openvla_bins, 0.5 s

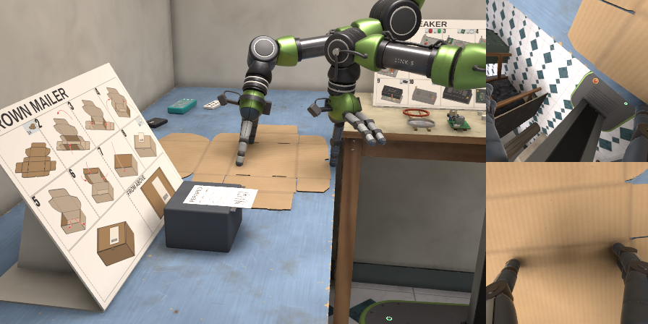R 1 -30 1321, -17 91 38, 12 -36 93, 126, tips 0 -79 143, 12 73 146, -12 80 143. L 240 -9 1151, 18 97 -17, -27 22 94, 126, tips 0 102 128, 12 -101 129, -12 -101 129. Base. Camera 1252, -1 -94 -35

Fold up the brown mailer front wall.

128 128 128 128 128 128 255 128 126 127 128 130 127 128 130 127 134 129 128 128 128 128 255 128 128 127 128 128 128 128 128 128 128 128 128
